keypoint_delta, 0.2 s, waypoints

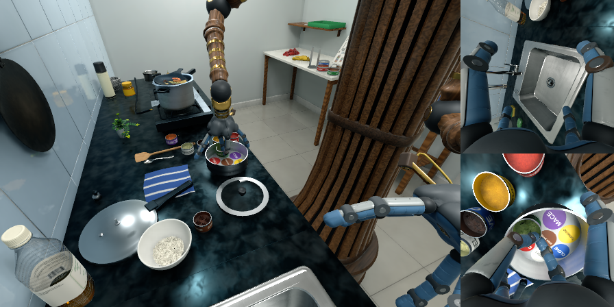R -49 573 814, -1 100 3, 35 3 -93, 0, tips 0 -7 179, 115 0 177, 0 9 179, -129 0 171. L 218 360 180, -77 63 -9, 10 26 96, 195, tips 0 110 179, 110 0 179, 0 -110 179, -110 0 179. Base. Camera 619, -2 59 81, 100 4 0

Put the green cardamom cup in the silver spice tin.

R501501499497499509502500495t500493499i506500497m500506499r497500498 L500500500500501499500501499 B500501500
